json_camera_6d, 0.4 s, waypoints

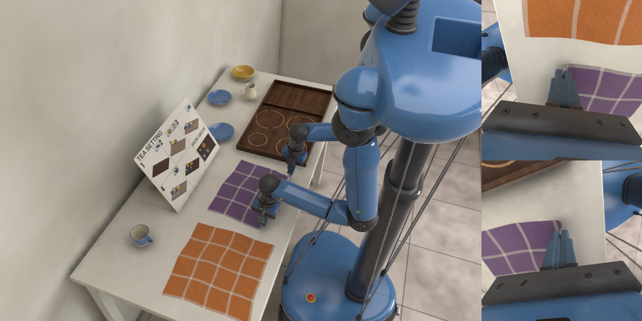R 217 43 1692, -3 68 73, 89 36 -29, 2. L 89 234 1511, -3 68 73, -89 -36 29, 2. Base. Camera 1306, -2 -70 -72
{"right": {"position": [0.217, 0.043, 1.692], "rotation": [0.461, -0.641, 0.614, 0.887, 0.359, -0.291], "gripper": 0.002}, "left": {"position": [0.089, 0.234, 1.511], "rotation": [-0.462, 0.641, -0.614, -0.886, -0.360, 0.292], "gripper": 0.002}, "base": [0.000, 0.000, 0.000]}

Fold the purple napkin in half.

{"right": {"position": [0.145, -0.012, 1.687], "rotation": [0.461, -0.641, 0.614, 0.884, 0.397, -0.248], "gripper": 0.005}, "left": {"position": [0.017, 0.177, 1.507], "rotation": [-0.462, 0.641, -0.613, -0.883, -0.399, 0.248], "gripper": 0.000}, "base": [0.000, 0.000, 0.000]}
